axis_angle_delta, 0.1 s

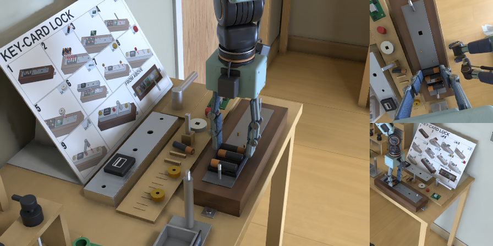R 377 -207 75, 0 0 -100, -98 21 0, 56. Base. Camera 282 591 668, 19 -80 -56, -98 -21 -3

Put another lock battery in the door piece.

position: 0.0 0.0 0.2; rotation: 0.33 0.94 0.09 0.2; gripper: 5.7
